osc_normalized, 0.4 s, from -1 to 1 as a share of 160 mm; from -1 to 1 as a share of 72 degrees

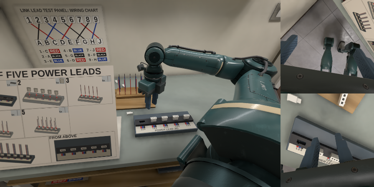R 348 -358 79, 0 0 -100, 5 -100 0, 31. L 460 233 269, 0 0 -100, 0 -100 0, 110. Base. Head -43 35. Camera 94 -60 405, 60 -55 -58, -68 -73 0

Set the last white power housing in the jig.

[0.180, -0.127, 0.012, 0.002, 0.002, 0.407, 0.44, 0.000, 0.000, 0.000, 0.000, 0.000, 0.000, -1.00, 0.000, 0.000, 0.000, 0.000, 0.000]
